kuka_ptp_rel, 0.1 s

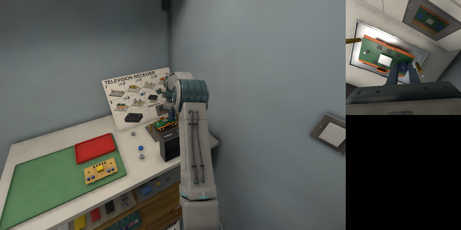R joints 28 46 9 69 -8 65 130, 642 -247 908, 0 -1 -100, 52 -85 1, 24. Torso joints 459. Base. Camera -1 108 1484, 69 -39 -61, -49 -87 0

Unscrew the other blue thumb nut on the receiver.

PTP_REL {A1 1.30, A2 0.23, A3 2.32, A4 0.05, A5 -1.82, A6 0.17, A7 -11.35}
GRIP(19.5)
